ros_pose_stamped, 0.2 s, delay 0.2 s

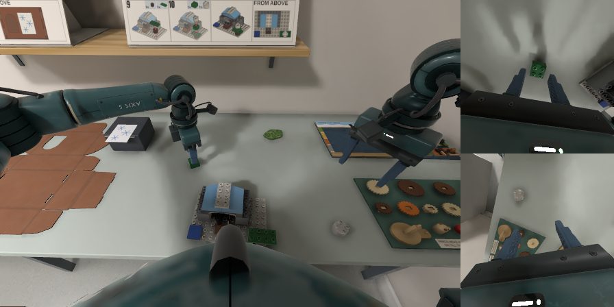R 356 -288 155, 0 -2 -100, 78 62 -1, 71. L 503 121 50, 0 1 -100, -92 -40 -1, 46. Base. Head 0 46. Camera 110 0 455, 70 0 -72, 0 -100 0
right_pose: {position: {x: 0.3559, y: -0.2883, z: 0.1549}, orientation: {x: 0.434, y: 0.901, z: -0.008, w: 0.004}}
right_gripper: {position: 0.0706}
left_pose: {position: {x: 0.5027, y: 0.1214, z: 0.0497}, orientation: {x: -0.835, y: 0.549, z: 0.004, w: 0.006}}
left_gripper: {position: 0.0456}
base: {forward: 0.0000, left: 0.0000, turn_left: 0.000}
head: {pan: 0.000, tilt: 0.799}

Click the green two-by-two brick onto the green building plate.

left_pose: {position: {x: 0.5026, y: 0.1225, z: 0.0471}, orientation: {x: -0.834, y: 0.551, z: 0.003, w: 0.004}}
base: {forward: 0.0001, left: 0.0001, turn_left: 0.000}
